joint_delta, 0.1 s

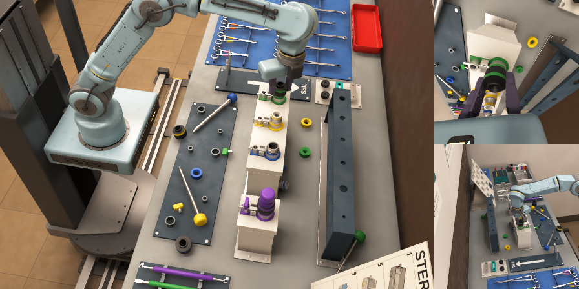R joints -3 30 -3 70 -28 95 33, 625 9 160, 1 -2 -100, 88 48 0, 35. Torso joints 413. Base. Camera 606 -826 917, -12 62 -77, 98 19 0

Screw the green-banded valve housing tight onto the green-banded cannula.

R470505435498536502746491 B500500500
